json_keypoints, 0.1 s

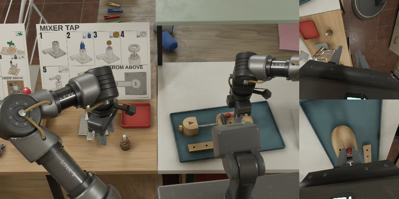R 570 -157 69, 0 0 -100, -100 -4 0, 17. L 418 300 242, -1 -1 -100, -88 47 0, 42. Base. Camera -462 226 1409, 65 -5 -76, -10 -99 -3
{"right": {"points": [570.4, -156.6, 188.7, 588.9, -156.2, 68.7, 552.0, -157.7, 68.7]}, "left": {"points": [418.6, 300.2, 362.2, 390.4, 314.3, 242.2, 445.2, 284.8, 242.1]}, "base": [0.0, 0.0, 0.000]}

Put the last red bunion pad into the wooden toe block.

{"right": {"points": [570.6, -156.6, 182.5, 580.6, -156.5, 62.5, 560.6, -157.3, 62.5]}}
